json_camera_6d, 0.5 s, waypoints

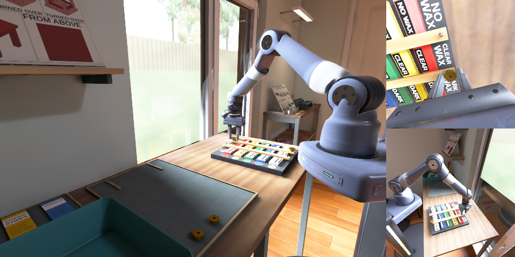R 226 49 1163, 1 97 24, -84 -12 53, 33. Base. Camera 395, -1 -97 -24
{"arm": {"position": [0.226, 0.049, 1.163], "rotation": [-0.546, 0.210, -0.811, -0.837, -0.122, 0.533], "gripper": 0.033}, "base": [0.000, 0.000, 0.000]}

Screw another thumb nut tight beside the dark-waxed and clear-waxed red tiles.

{"arm": {"position": [0.227, 0.049, 1.163], "rotation": [-0.059, 0.241, -0.969, -0.998, -0.001, 0.060], "gripper": 0.015}, "base": [0.000, 0.000, 0.000]}
